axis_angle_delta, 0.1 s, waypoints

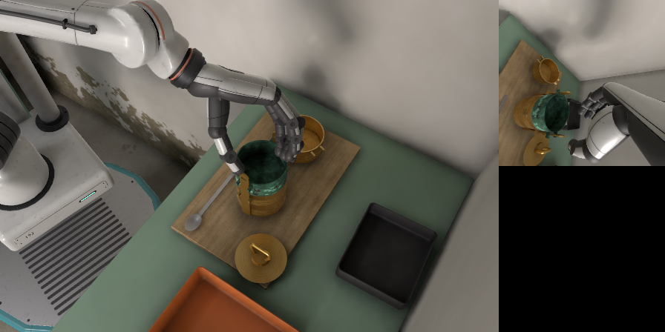R 554 364 217, 56 -19 -80, 28 96 -2, 63, tips 21 24 177, 30 109 178, 6 109 178, -17 110 172, -40 113 155. Base. Camera 902 65 908, -42 33 -84, 65 76 -3

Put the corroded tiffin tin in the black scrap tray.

position: -1.5 1.3 0.7; rotation: 0.03 -0.18 -0.98 3.6; gripper: 6.8; thumb: 0.1 -0.3 0.0; index: 0.0 0.4 0.0; middle: 0.0 0.4 0.0; ring: 0.0 0.4 0.0; little: 0.0 0.4 0.0
base: -0.1 0.1 0.0
